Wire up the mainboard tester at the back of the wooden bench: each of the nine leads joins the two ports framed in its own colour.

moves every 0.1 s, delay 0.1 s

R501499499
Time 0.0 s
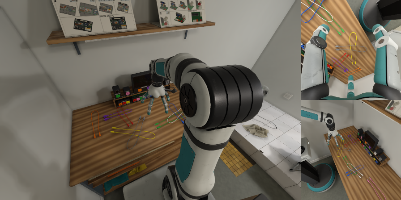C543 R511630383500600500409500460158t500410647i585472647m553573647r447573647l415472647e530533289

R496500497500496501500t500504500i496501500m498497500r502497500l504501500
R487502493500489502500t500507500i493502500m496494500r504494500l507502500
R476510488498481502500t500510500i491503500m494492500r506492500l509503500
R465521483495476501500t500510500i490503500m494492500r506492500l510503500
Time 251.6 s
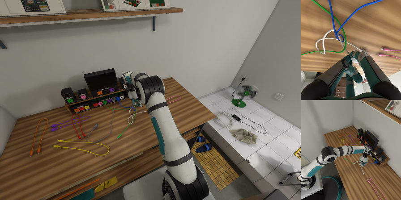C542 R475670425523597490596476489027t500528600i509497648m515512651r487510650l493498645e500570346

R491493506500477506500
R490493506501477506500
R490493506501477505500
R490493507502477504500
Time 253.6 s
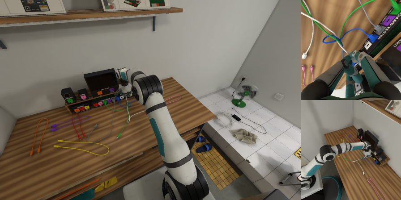C542 R448661444492597524495476597027t500528600i509497648m515512651r487510650l493498645e498568343

R491500511507478498500
R491500510507479498500
R493501508505484498500
R497501506504489499500
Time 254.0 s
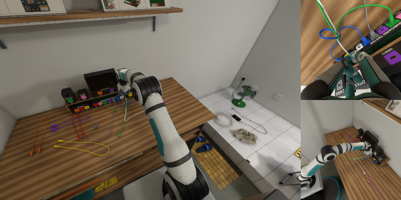C542 R444661449486594529465467588027t500528600i509497648m515512651r487510650l493498645e497570344

R499500503
R501499500501499500500
hold
R501499499500500500500
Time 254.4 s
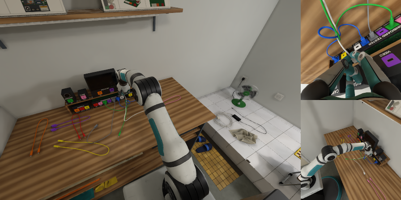C542 R443662450485594531459465584027t500528600i509497648m515512651r487510650l493498645e497571345

hold
hold
hold
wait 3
R499512499
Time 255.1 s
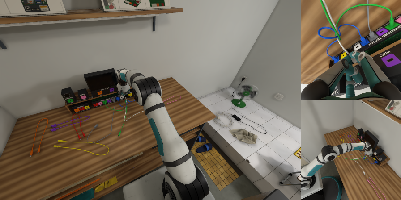C542 R443662450485594531459466584027t500528600i509497648m515512651r487510650l493498645e497571345

R496526499
R494534499
R494533501500499500500
R494529503
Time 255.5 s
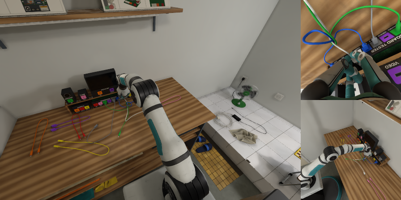C542 R440673450485594531459466584027t500528600i509497648m515512651r487510650l493498645e495575347

R495523504500500500500
R496516505
R497510506
R498505506
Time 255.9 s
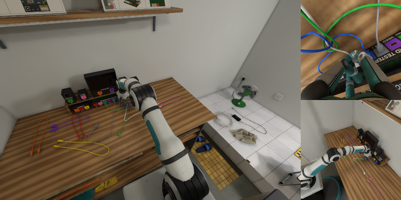C542 R438683452485594530458466584027t500528600i509497648m514512651r487510650l493498645e493584350

R499502504
R499500503
R499499503
R500499503
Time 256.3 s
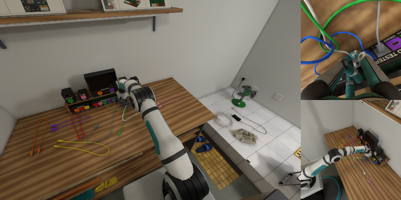C542 R437684454485594530458466584027t500528600i509497648m514512651r487510650l493498645e492588351

R500498502
R500498502l499500501
R500499502l498500502
R500499503m489495496l497500503
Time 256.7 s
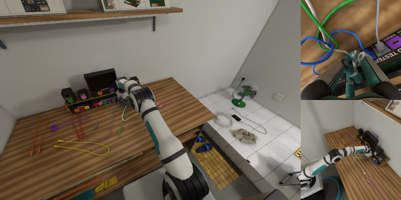C542 R436684455485594530458466584026t500528600i508496648m514511651r486510650l493497646e491589352

R499499503i498502499m489494496l497501503
Rm489494496l496503503
R500498502m490494497r512498496l496505502
Ri500504499l497507500
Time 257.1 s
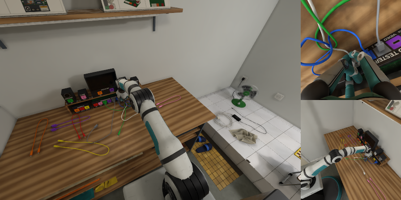C542 R436684456485594530458467584024t500528600i507495647m514508651r486509649l492495648e491591353

Rm492495497l501502498
Rm491495496r510497496
hold
Rr510496496
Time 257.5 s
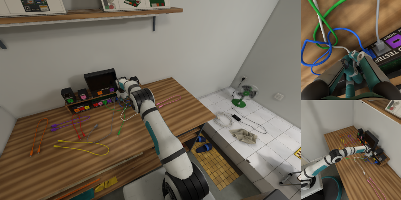C542 R436684456485594530458466584022t500528600i506495647m512506651r489509649l492496647e491591353

hold
Rr509495496
hold
Ri503503500l499501499
Ri512499501l488498501
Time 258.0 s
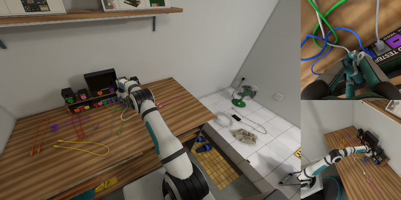C542 R436684456485594530458466584022t500528600i506495647m512506651r489509649l492496647e491591352

hold
R501499499i512499500l490498500
Ri507500500
Rr508497497
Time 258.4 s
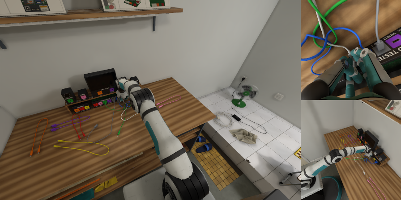C542 R436684456485594530458466584021t500528600i514493647m512506650r489508649l483494648e491591352

Rm490495496
hold
hold
hold
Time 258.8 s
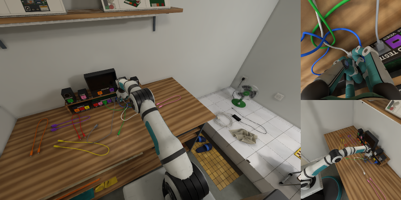C542 R436684456485594530458466584020t500528600i519492647m511503649r488508649l481494647e491591352

hold
hold
hold
hold
